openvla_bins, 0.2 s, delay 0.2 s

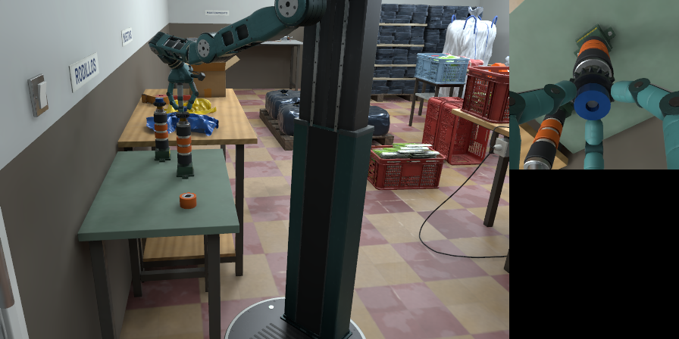R -274 -238 1617, -2 93 36, -83 19 -53, 38, tips 0 -28 152, 23 13 152, -23 13 153. Base. Camera 636, 2 -93 -36

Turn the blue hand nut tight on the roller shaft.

128 124 126 129 69 105 67 128 128 128 128 128 128 128 128 128 128 128 128
